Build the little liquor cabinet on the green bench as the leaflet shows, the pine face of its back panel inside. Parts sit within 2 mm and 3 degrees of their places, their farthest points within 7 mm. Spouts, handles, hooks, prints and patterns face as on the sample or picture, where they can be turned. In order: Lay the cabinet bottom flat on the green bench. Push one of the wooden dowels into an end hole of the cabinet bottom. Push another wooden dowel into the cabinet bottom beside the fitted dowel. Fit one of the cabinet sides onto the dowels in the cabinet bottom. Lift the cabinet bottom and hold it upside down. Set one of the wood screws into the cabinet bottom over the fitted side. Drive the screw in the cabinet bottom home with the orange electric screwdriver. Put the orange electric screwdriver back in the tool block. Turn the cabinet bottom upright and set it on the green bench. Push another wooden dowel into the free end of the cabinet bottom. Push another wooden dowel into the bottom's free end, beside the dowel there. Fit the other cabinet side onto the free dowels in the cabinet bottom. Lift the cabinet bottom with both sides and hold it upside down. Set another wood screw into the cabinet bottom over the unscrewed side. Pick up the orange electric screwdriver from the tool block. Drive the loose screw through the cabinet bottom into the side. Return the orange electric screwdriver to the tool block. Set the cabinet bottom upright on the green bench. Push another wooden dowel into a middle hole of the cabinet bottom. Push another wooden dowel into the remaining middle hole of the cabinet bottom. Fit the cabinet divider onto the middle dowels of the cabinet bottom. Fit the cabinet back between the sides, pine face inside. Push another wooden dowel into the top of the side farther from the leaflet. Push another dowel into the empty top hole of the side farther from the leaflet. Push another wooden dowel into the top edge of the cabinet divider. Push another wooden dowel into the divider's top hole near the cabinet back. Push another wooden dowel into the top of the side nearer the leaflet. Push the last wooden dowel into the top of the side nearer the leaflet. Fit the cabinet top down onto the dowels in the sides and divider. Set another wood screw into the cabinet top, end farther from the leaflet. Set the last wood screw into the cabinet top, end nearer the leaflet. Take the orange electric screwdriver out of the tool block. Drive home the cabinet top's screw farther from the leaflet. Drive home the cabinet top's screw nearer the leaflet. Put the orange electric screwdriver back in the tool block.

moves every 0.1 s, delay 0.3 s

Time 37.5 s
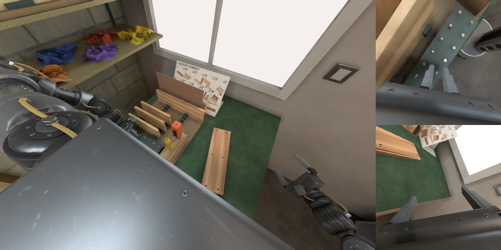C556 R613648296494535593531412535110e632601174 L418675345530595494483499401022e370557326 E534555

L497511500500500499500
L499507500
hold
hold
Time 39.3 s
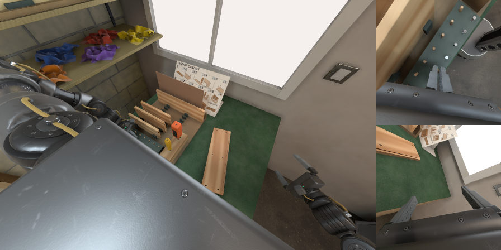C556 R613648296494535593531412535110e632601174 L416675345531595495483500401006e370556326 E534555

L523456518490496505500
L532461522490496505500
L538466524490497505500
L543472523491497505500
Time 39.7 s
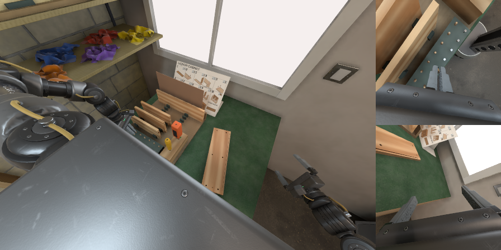C556 R614648296494535593531412535110e633601174 L420660348528596490486494401006e367553322 E534555

L546477521492497505500
L549480518492497505500
L551482515493497504500
L553484510493498504500
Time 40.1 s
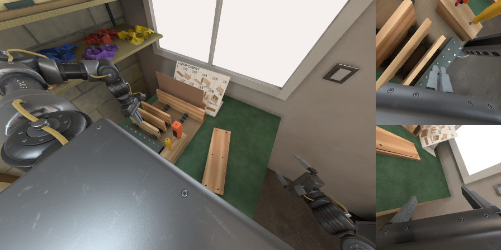C556 R613648296494535593531412535110e633601174 L434646357522595478492480402006e377555335 E534555

L554487505494498503500e548490532
L556488499495499503500e550482530
L555489494496499503500e549481524
L553491487497499502500e544488518
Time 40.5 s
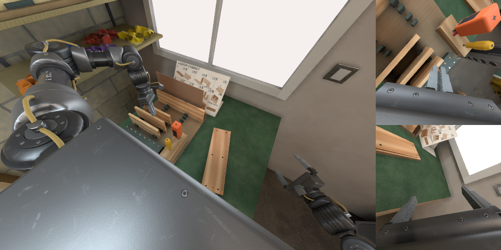C556 R613648296494535593531412535110e632601174 L454638363517594469497469405006e395555351 E534555

L553493483497499501500e541495515
L551494477498500501500e539500513
L547496472e536502510
L544498467e532502508
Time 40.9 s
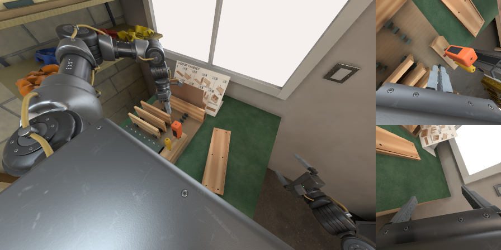C556 R613648296494535593531412535110e632601174 L477634361513592464500463407006e415549361 E534555

L542500461500501499500
L539502457500502498500
L535503455501502498500
L530506453502502498500
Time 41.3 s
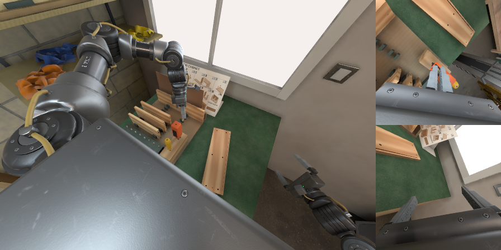C556 R613648296494535593531412535110e632601174 L497632350512592462501462408006e431549365 E534555

L527507453503503497500
L523510451503503496500
L520513450504503496500
L516517449505504496500
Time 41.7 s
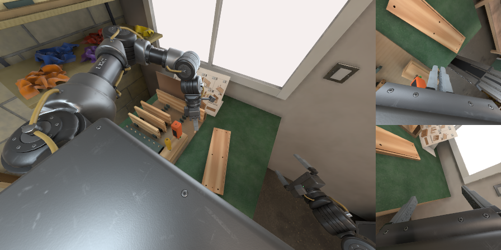C556 R613647296494535593531412535110e633601174 L511633332512592464498464407006e445552367 E534555

L514519450506504495500
L511524451506504495500
L508528454506504495500
L505533457507505495500
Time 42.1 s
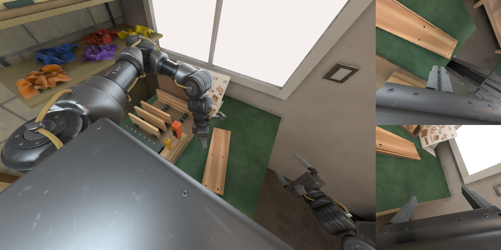C556 R613647296494535593531412535110e633601174 L520639312516594469491470405006e460559366 E534555

L503538461508505495500
L502543467509505494500
L501546473509506494500
L500549481509506494500e506547475
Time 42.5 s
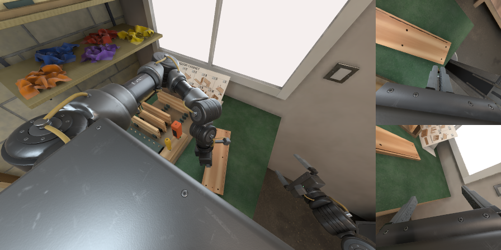C556 R613647296494535593531412535110e632601174 L524650292520595476483479404006e478572360 E534555

L499547488508505495500
L499537494506503496500
L499525498504502497500
L499512500
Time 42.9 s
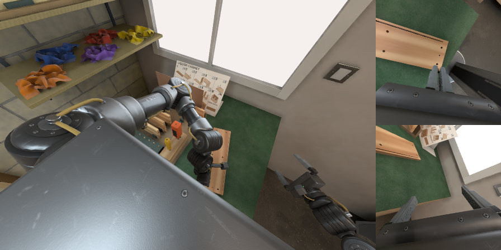C556 R613647296494535593531412535110e632601174 L524669281526595486474493404006e487592349 E534555

L500504500501500500500
hold
hold
hold
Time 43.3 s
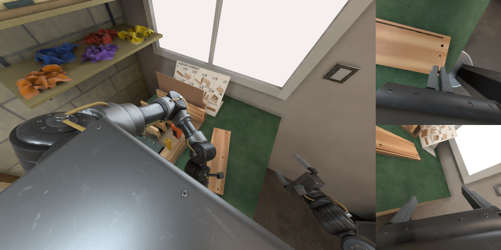C556 R613648296494535593531412535110e633601174 L524681279530595491471500404006e483602344 E534555

L499500500
L499501500
L501504500
L503508500
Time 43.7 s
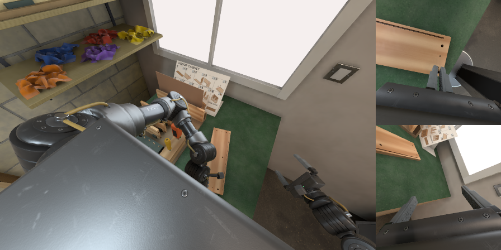C556 R613648296494535593531412535110e632601174 L524681279529595492471501404006e483602344 E534555

L502508499
L501507499
L500506500
L500506500
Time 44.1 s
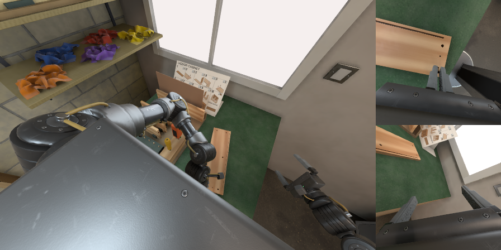C556 R613648296494535593531412535110e633601174 L525682279529595492471501404006e483603344 E534555

L499504500
L499503500
hold
hold
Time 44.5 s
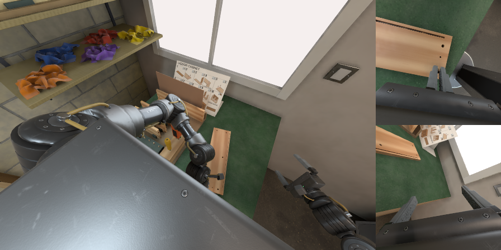C556 R613648296494535593531412535110e633601174 L525685279530595492471500404006e481605343 E534555

L499502500
L499501500500500500510
L499501500500500500507
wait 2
L500499500
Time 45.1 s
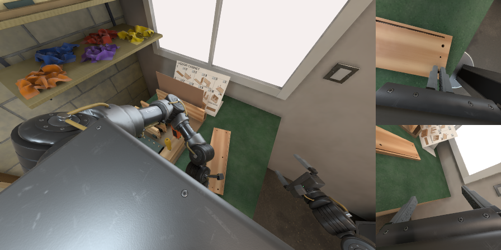C556 R613648296494535593531412535110e632601174 L525685279530595492471501404006e481605343 E534555

L500496500
L500493500
L500492500
L500493500
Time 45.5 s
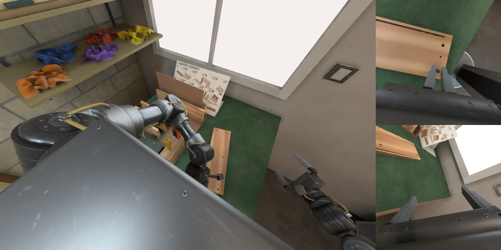C556 R613647296494535593531412535110e633601174 L525685279530595492471500404013e480605343 E534555

L500496500
hold
hold
L500500500500500500487
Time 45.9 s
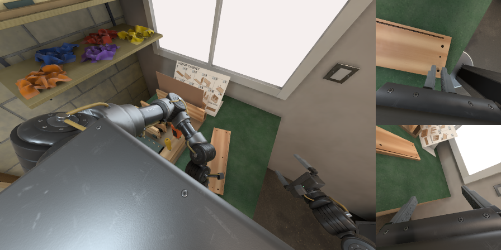C556 R613648296494535593531412535110e632601174 L525682279530595492471501404013e482604344 E534555

hold
hold
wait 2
L499505500
L499511500
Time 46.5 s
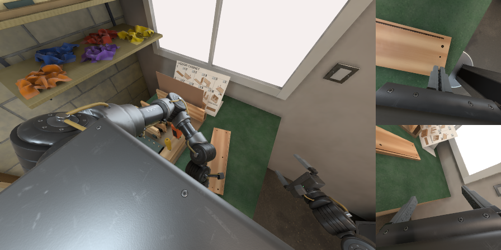C556 R613648296494535593531412535110e633601174 L525682279530595492471500404000e482604344 E534555

L499514501
L499515501
L499505501e500500500
L498495500500500501522e508494501
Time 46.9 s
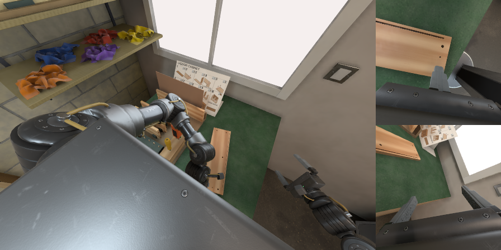C556 R613648296494535593531412535110e633601174 L525683279530595492471501404000e481605344 E534555

L497488498498499501500
L494485496496497500500
L488491491492493498500
L484497488489490497500
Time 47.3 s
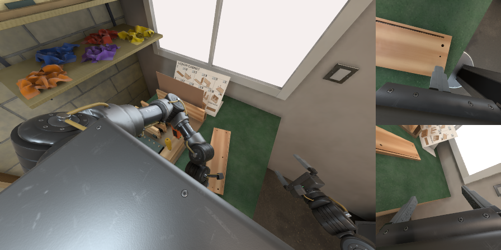C556 R613648296494535593531412535110e632601174 L525683279530595491471501404000e481604344 E534555

L479498490487489497500
L476496494486488497500
L472493498485488498500
L470490501485488498500
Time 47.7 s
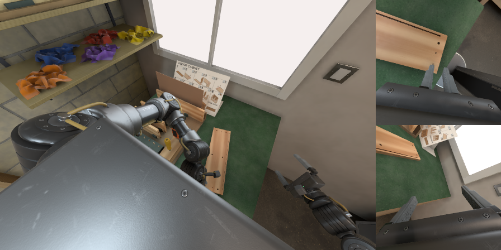C556 R613648296494535593531412535110e632601174 L520679276533593485480491402022e473606346 E534555

L468488503484487498500
L468488504484487499500
L466487506485488500500
L466486507485488501500
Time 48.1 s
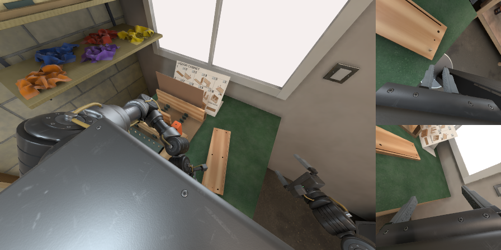C556 R613648296494535593531412535110e632601174 L510677274539588472496472404022e446609348 E534555

L465486509485488502500e444470498
L462485511484488502500
L459485514485488503500
L456485515486488504500
